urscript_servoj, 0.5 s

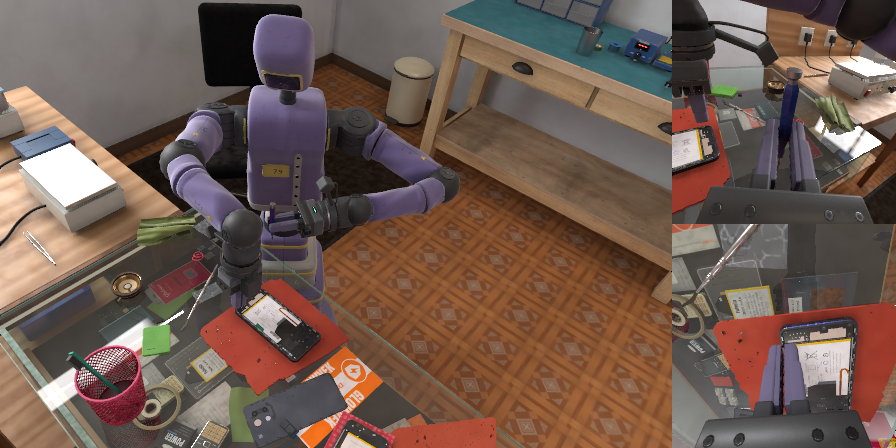R joints 116 14 -105 56 105 -91 -2, 481 -85 44, 5 -8 -100, -66 74 -9, 2. L joints 81 58 -82 131 141 -3 118, 338 -23 103, 26 -97 0, -97 -26 0, 10. Torso joints 283. Camera 1036 -11 788, -71 11 -69, 7 99 9
servoj([2.0176, 0.2436, -1.8412, 0.9799, 1.8376, -1.5934, -0.0303]) # right
rq_move(249) # right
servoj([1.4106, 1.0130, -1.4246, 2.2928, 2.4672, -0.0476, 2.0637]) # left
rq_move(219) # left
set_torso([0.283])

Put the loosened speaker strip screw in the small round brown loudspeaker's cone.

servoj([2.0718, 0.3997, -1.8930, 1.1428, 1.8687, -1.5639, -0.0032]) # right
rq_move(242) # right
servoj([1.4047, 1.0127, -1.4221, 2.2925, 2.4658, -0.0481, 2.0613]) # left
rq_move(255) # left
